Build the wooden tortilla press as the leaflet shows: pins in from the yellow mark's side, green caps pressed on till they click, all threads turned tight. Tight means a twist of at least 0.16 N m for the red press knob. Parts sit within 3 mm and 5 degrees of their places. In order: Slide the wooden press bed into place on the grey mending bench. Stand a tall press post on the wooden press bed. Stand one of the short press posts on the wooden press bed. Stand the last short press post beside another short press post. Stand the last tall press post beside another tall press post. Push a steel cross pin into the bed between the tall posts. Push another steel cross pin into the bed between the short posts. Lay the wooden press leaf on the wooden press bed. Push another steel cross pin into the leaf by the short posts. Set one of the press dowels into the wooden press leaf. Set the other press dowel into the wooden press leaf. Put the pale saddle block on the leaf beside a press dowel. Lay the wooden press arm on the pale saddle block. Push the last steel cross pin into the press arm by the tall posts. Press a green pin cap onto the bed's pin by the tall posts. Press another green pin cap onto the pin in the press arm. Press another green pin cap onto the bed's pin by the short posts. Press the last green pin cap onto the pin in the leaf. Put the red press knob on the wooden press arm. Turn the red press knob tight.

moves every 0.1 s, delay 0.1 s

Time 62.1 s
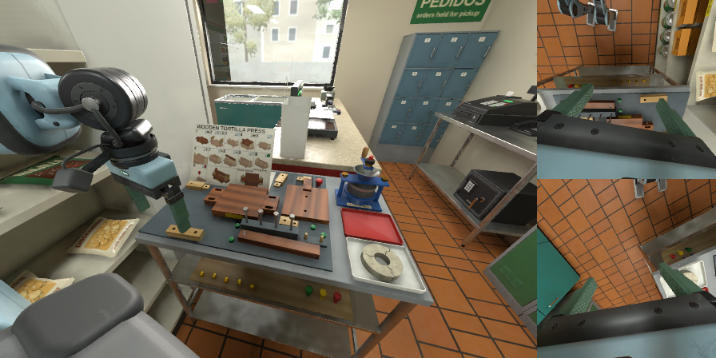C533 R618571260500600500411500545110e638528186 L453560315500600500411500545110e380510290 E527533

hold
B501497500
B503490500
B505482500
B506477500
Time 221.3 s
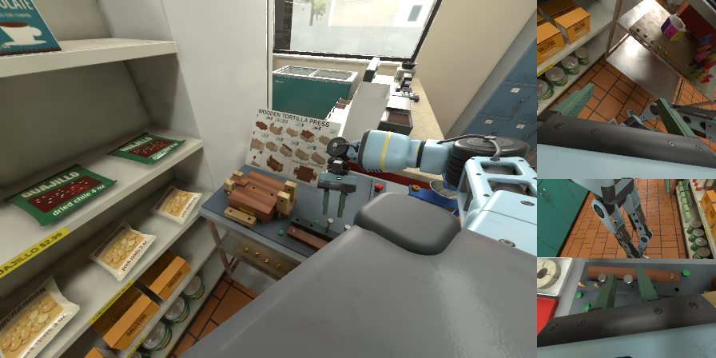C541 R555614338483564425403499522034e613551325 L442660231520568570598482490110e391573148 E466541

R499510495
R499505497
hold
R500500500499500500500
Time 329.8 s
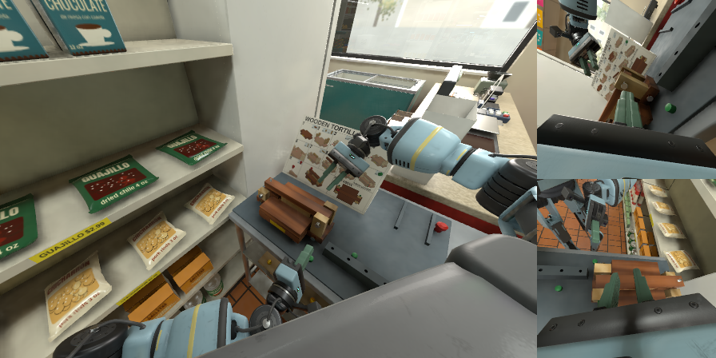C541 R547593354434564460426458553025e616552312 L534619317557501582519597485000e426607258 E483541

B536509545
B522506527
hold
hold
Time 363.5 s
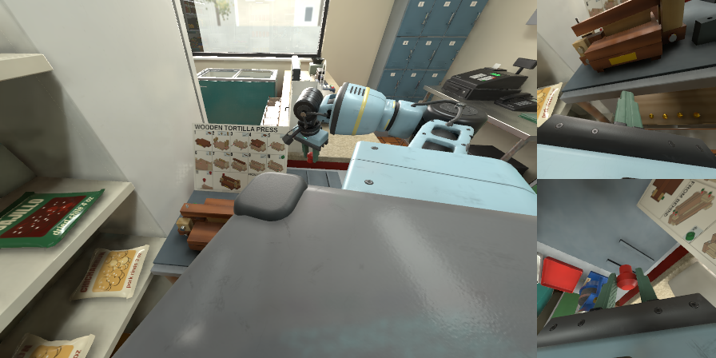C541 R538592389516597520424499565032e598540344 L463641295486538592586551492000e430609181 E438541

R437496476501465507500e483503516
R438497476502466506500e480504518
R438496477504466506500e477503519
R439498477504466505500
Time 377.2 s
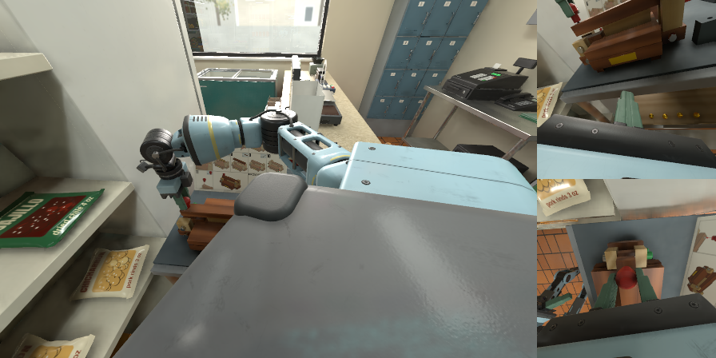C541 R436610350500600500513500599032e512551362 L464641295486538592586551492000e430609181 E438541

R500500500500554500500
R500500500500555500500
R500500500500555500500e500499500
R500500500500555500500
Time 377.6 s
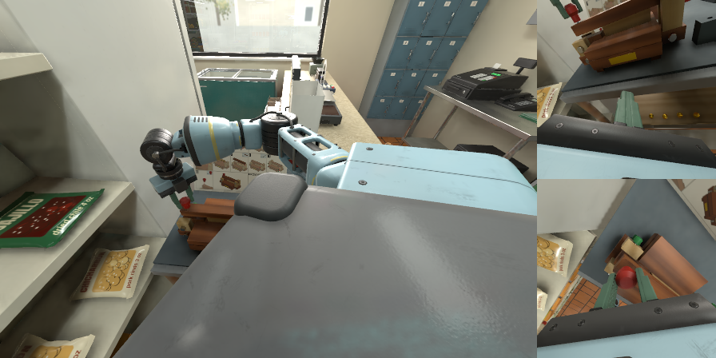C541 R436610350500600500582500558032e512552362 L464641295486538592586551492000e430609181 E438541

R500500500500554500500
R500500500500554500500
R500500500500555500500
R500500500500554500500
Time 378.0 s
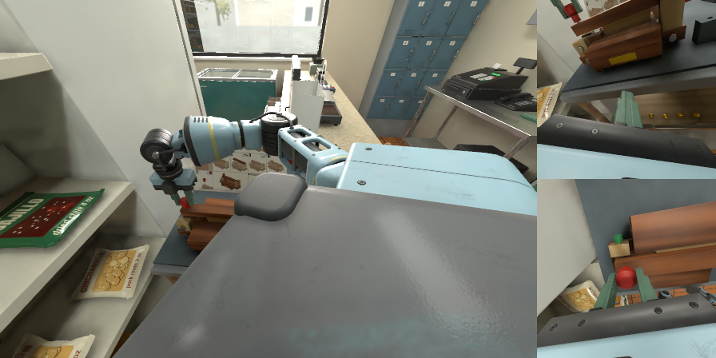C541 R436610350500600500598500479032e512553362 L464641295486538592586551492000e430609181 E438541

R500500500500552500500
R500500500500544500500e500498500
R500500500500531500500
R500500500500518500500
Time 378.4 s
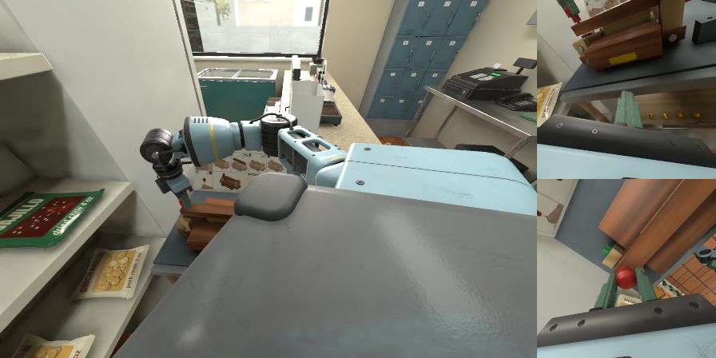C541 R436611350500600500565500424032e512553362 L463641295486538592586551492000e430609181 E438541

hold
hold
R501500499500500500500
hold
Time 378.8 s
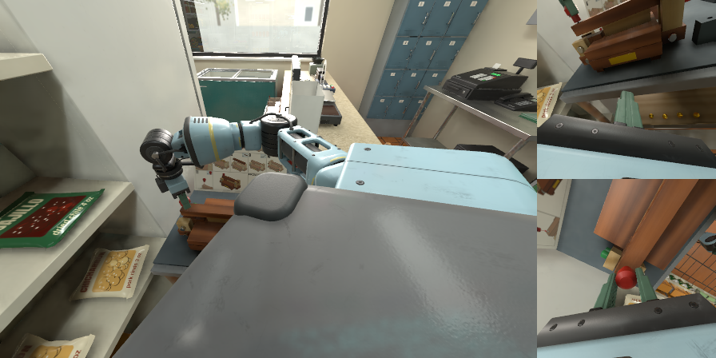C541 R436611350500600500560500420032e512553362 L463641295486538592586551492000e430609181 E438541

R500500500
hold
R500500500500500500510
hold
hold
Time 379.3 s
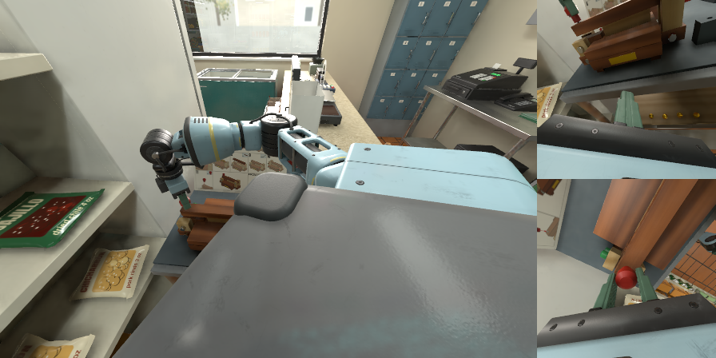C541 R436611350500600500560500420042e512553362 L463641295486538592586551492000e430609181 E438541

hold
R500500500500496500500
R500500500500488500500
R500500500500475500500
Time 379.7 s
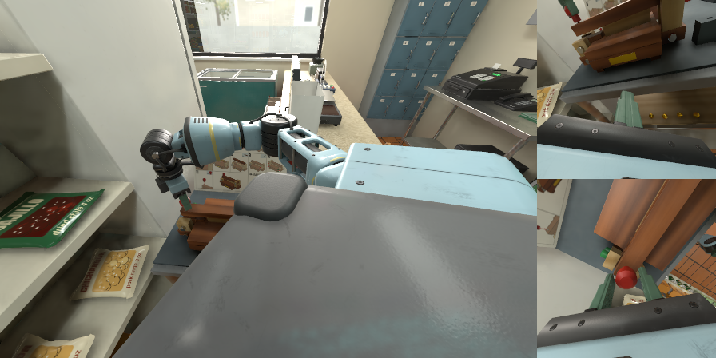C541 R436611350500600500567500425042e512553362 L463641295486538592586551492000e430609181 E438541

R500500500500461500500
R500500500500452500500
R500499500500447500500
R500499500500445500500
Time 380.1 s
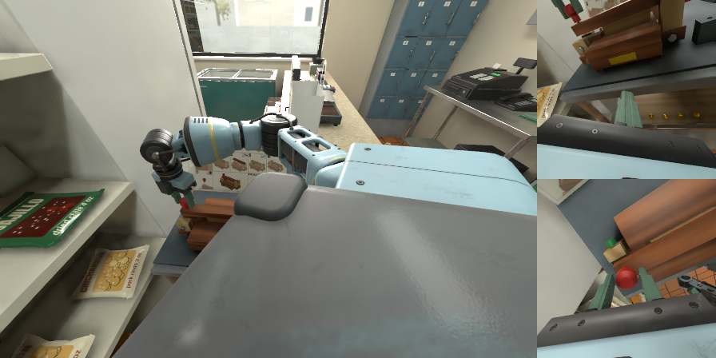C541 R436610350500600500599500485042e512553362 L463641295486538592586551492000e430609181 E438541

R500500500500446500500
R500500500500446500500e500495500
R500500500500446500500
R499500501500446500500
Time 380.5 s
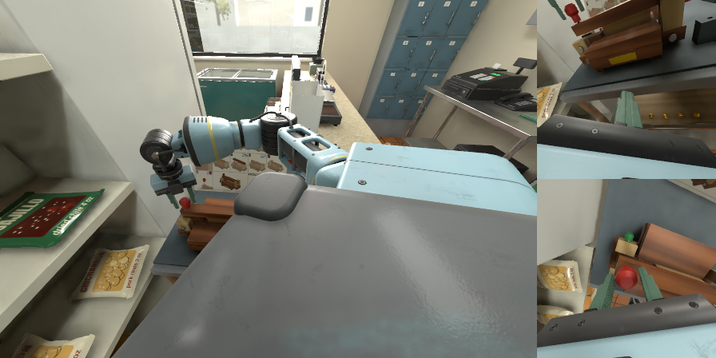C541 R435610350500600500578500562042e512551362 L463641295486538592586551492000e430609181 E438541

R500501500500446500500
R500500500500446500500
R500499500500446500500
R500500500500446500500
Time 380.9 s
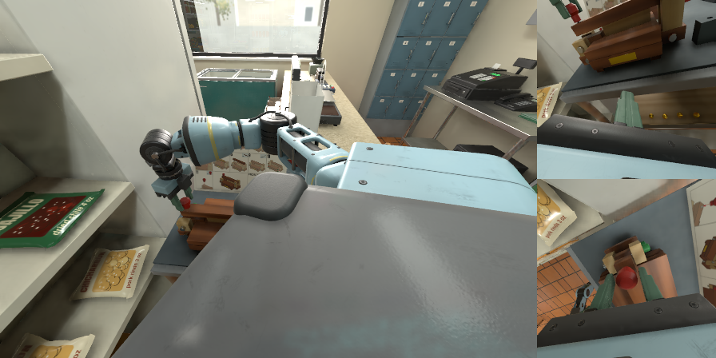C541 R435611350501600500507499600042e512551362 L463641295486538592586551492000e430609181 E438541

R500500500500446500500e500496501
R500500500500446500500
R500500500500445500500
R500499500500446500500
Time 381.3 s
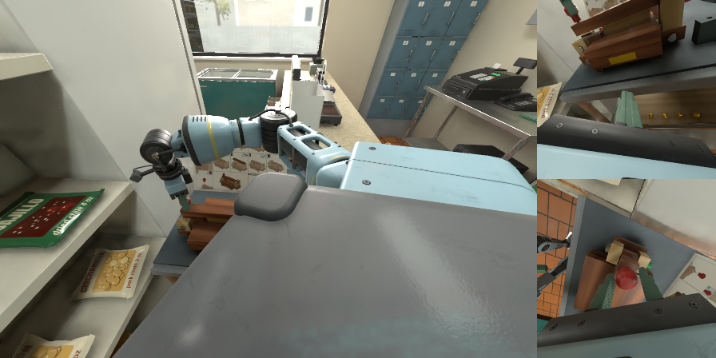C541 R436610350500600501431500573042e512550362 L464641295486538592586551492000e430609181 E438541

R500500500500446500500
R500500500500445500500
R500500500500446500500
R500500500500446499500e499496500
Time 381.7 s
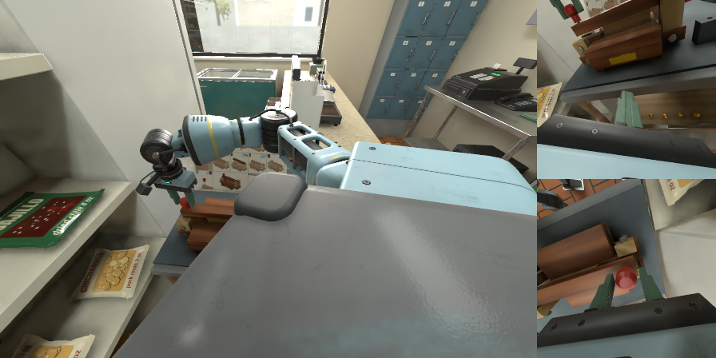C541 R436610350500600501400500499042e512550362 L463641295486538592586551492000e430609181 E438541

R500500500500446499500
R500500500500446500500
R500500500500448500500
R500500500500456500500
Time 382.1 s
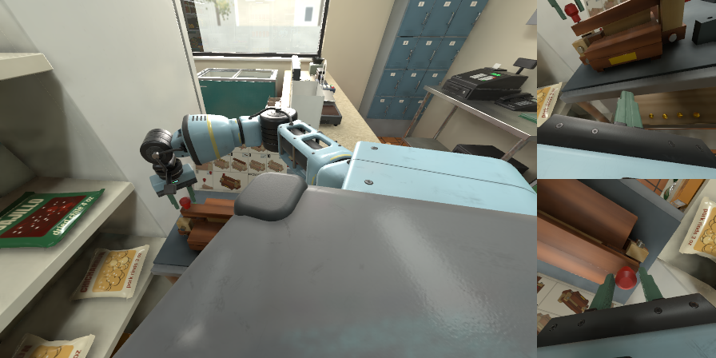C541 R436610350500600501432500427042e512549362 L464641295486538592586551492000e430609181 E438541

R500500500500469500500
R500500500500482500460
R500500500500493499460
R500500500500499499460
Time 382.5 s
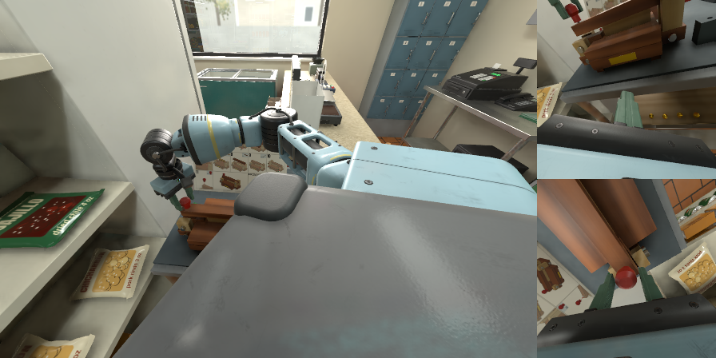C541 R436610350500600500458501409042e512549362 L463641295486538592586551492000e430609181 E438541

R500500500500500500500
hold
R500500500500500500466
hold
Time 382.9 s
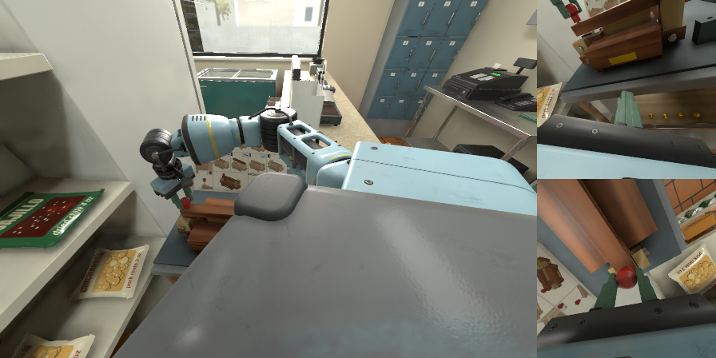C541 R436610350500600500458501409032e512549362 L463641295486538592586551492000e430609181 E438541

hold
R500500500500505500500
R500500500500513500500
R500500500500525500500e500497500
R500500500500539500500
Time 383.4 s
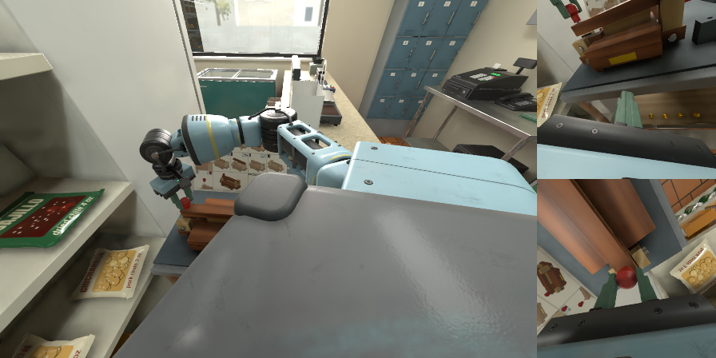C541 R436610350500600500446501416032e512549362 L463641295486538592586551492000e430609181 E438541

R500500500500549500500
R500500500500553500500
R500500500500553500500
R500500500500554500500
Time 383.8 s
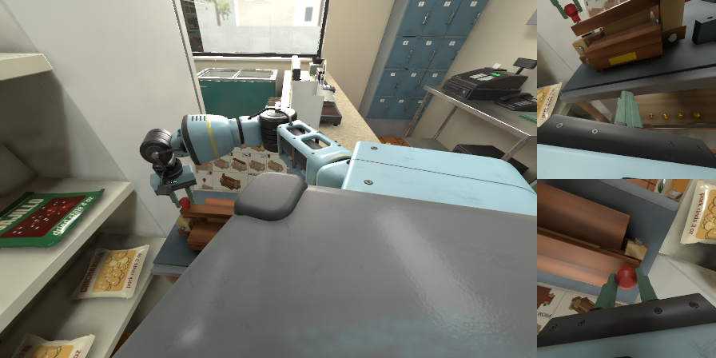C541 R436610350500600500403500474032e512550362 L463641295486538592586551492000e430609181 E438541

R500500500500554500500
R500500500500555500500e500499500
R500500500500554500500
R500500500501555500500
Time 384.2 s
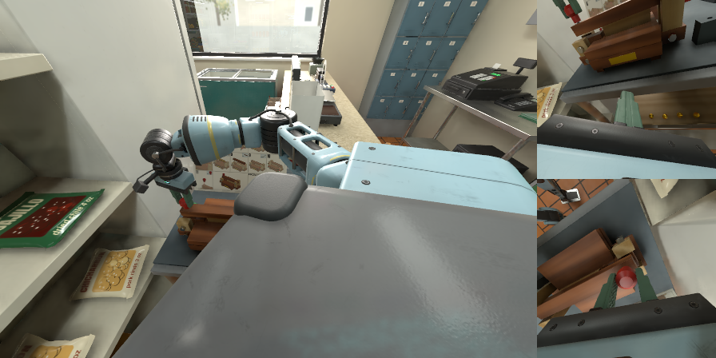C541 R436611350500600500415500553032e512550362 L463641295486538592586551492000e430609181 E438541

R500500500500555500500
R500500500500554500500
R500500500500555500500
R500500500500555500500e499499500
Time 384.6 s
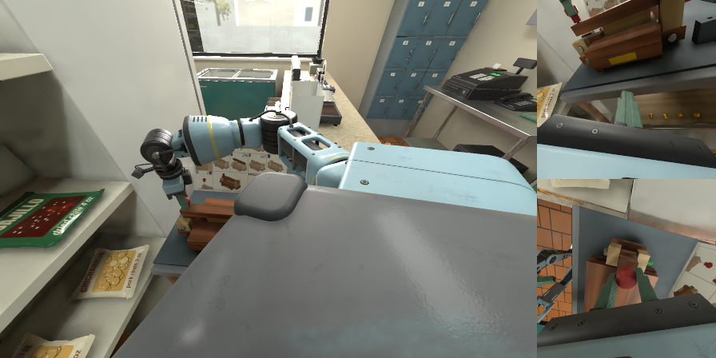C541 R436611350500600500482500598032e512551362 L463641295486538592586551492000e430609181 E438541

R500500500500554500500
R500500500500555500500
R500500500500555500500
R500500500500554500500
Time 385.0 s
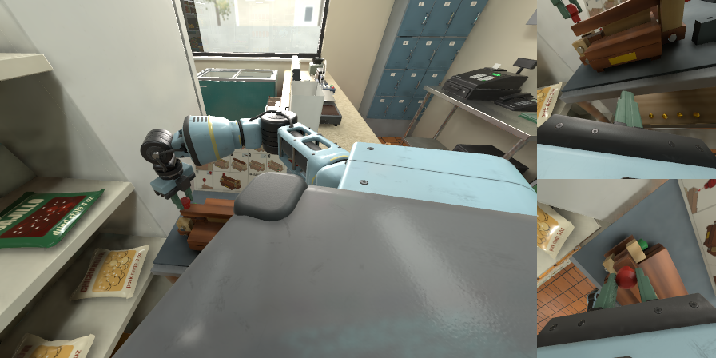C541 R436611350500600500552500585032e512551362 L463641295486538592586551492000e430609181 E438541

R500500500500554500500
R500500500500554500500e499499500
R500500500500555500500
R500500500500555500500
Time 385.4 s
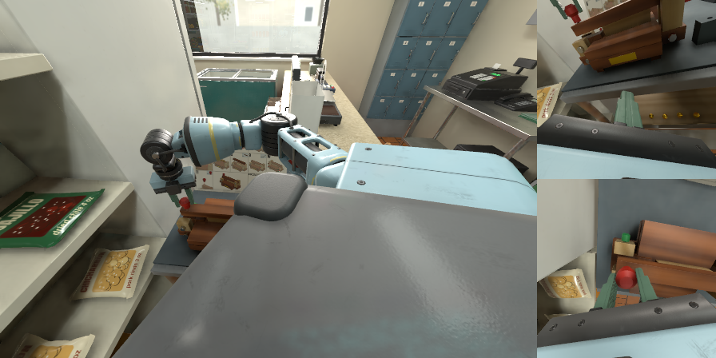C541 R436611350500600500598500520032e512552362 L463641295486538592586551492000e430609181 E438541

R500500500500554500500
R500500500500552500500
R500500500500544500500
R501500500500531500500
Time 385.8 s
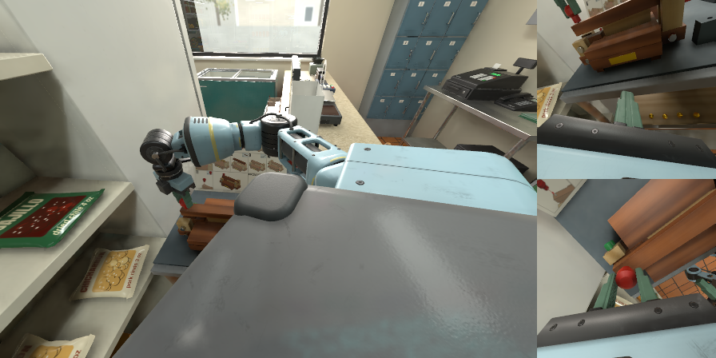C541 R436611350500600500577500436032e512553362 L463641295486538592586551492000e430609181 E438541

R501500499500519500500
hold
R500500500
hold
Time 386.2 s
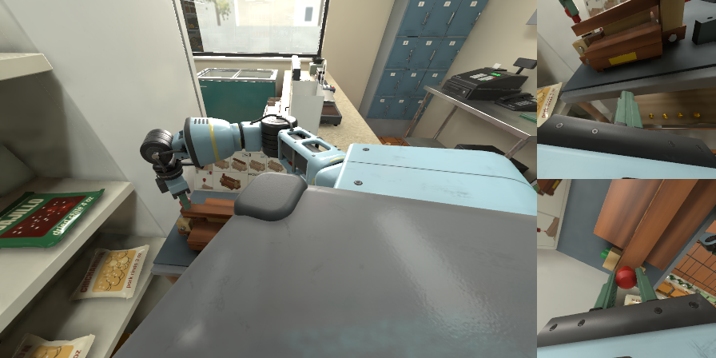C541 R436611350500600500560500420032e512554362 L463641295486538592586551492000e430609181 E438541

hold
R500500500500500500510
hold
hold
hold
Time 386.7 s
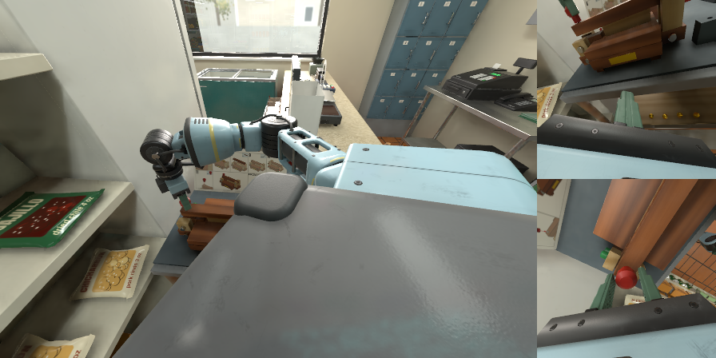C541 R436611350500600500560500420042e512554362 L463641295486538592586551492000e430609181 E438541

R500500500500496500500
R500500500500488500500
R500500500500475500500
R500500500500461500500e500495501
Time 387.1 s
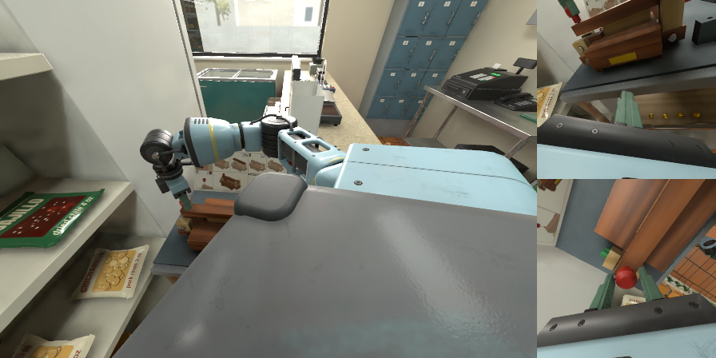C541 R436611350500600500570500429042e512554362 L463641295486538592586551492000e430609181 E438541

R500500500500452500500
R500500500500448500500
R500500500500446500500
R500500500500446500500
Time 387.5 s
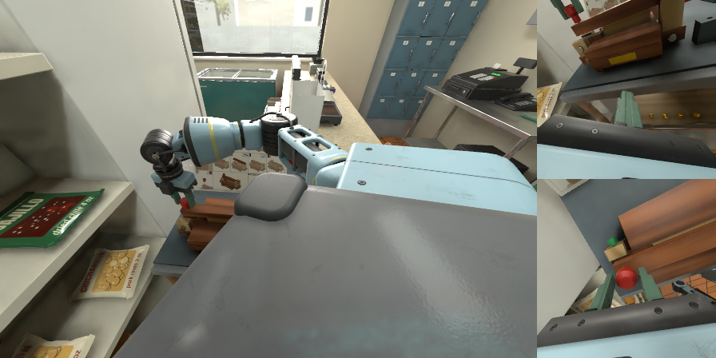C541 R436611350500600500599500484042e512552362 L464641295486538592586551492000e430609181 E438541

R500500500500446500500
R500500500500446500500
R500500500500445500500e500495500
R500500500500446500500
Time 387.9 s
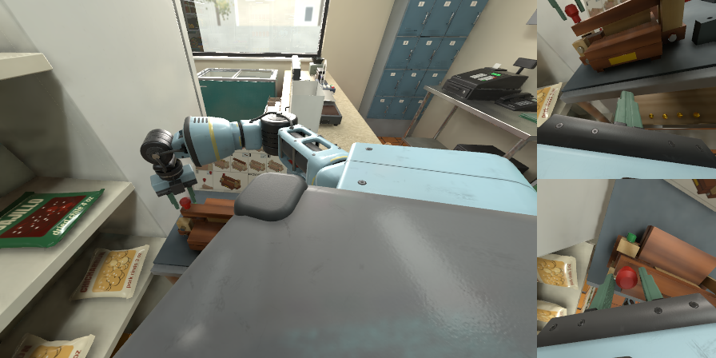C541 R436611350500600500572500570042e512551362 L464641295486538592586551492000e430609181 E438541

R500499501500446500500
R500501500500446500500
R500500500500445500500
R500500500500445500500
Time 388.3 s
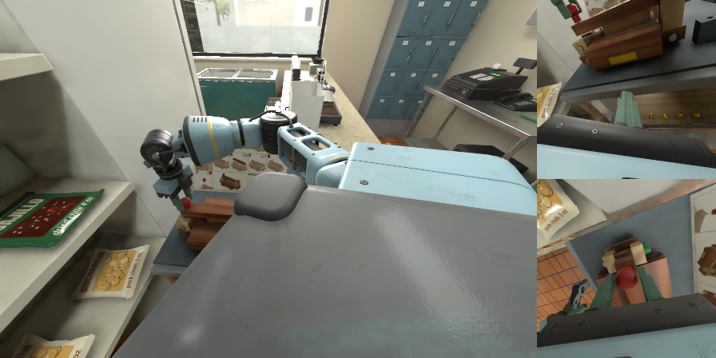C541 R436611350500600500498500600042e512551362 L463641295486538592586551492000e430609181 E438541

R500500500500446500500
R500500500500446500500e499496500
R500500500500445499500
R500500500500446500500
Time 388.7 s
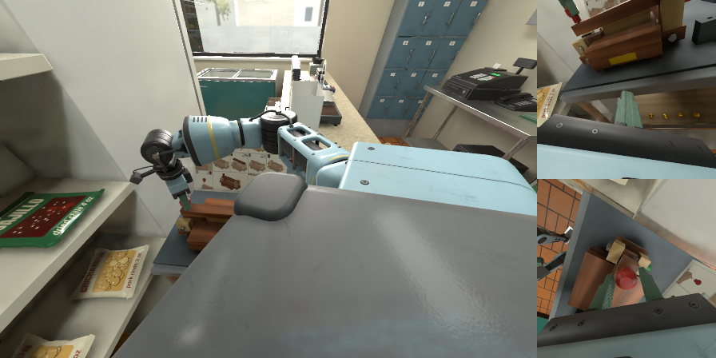C541 R436611350500600500425500566042e512550362 L463641295486538592586551492000e430609181 E438541

R500500500500446500500
R500500500500445500500
R500500500500446500500
R500500500500446500500
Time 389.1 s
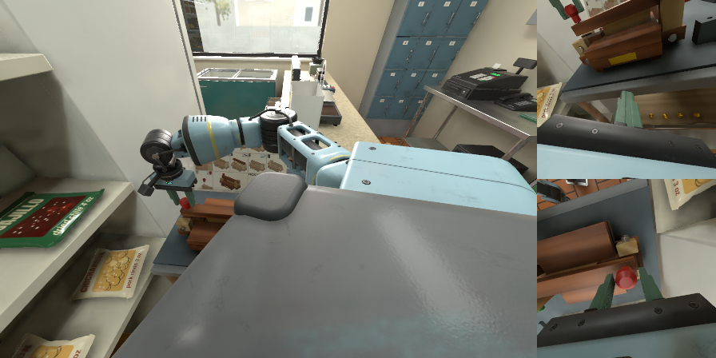C541 R436611350500600500401500489042e512550362 L463641295486538592586551492000e430609181 E438541

R500500500500447500500e499496500
R500500500500448500500
R500500500500457499500
R500500500500469499500
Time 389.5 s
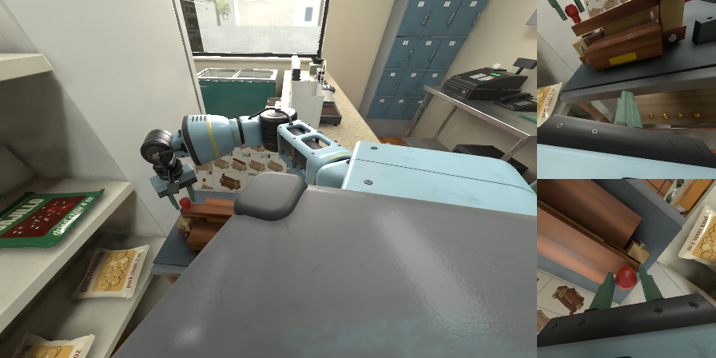C541 R436611350500600500437500422042e512549362 L463641295486538592586551492000e430609181 E438541

R500500500500482500460
R500500500500493500460
R500500500500498500466
R500500500500500500500
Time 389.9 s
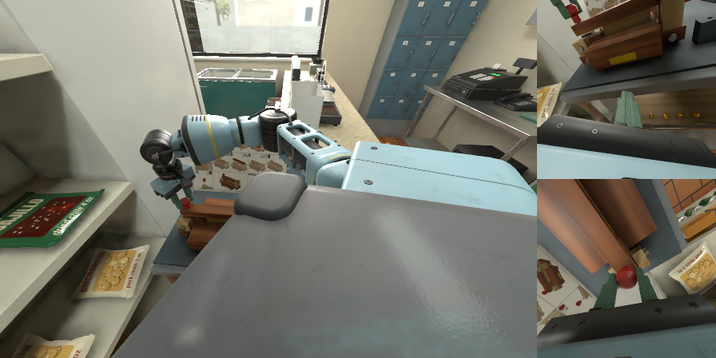C541 R435611350500600500457500410032e511549362 L463641295486538592586551492000e430609181 E438541

R500500500500505500500
R500500500500513500500
R500500500500525500500
R500500500500539500500
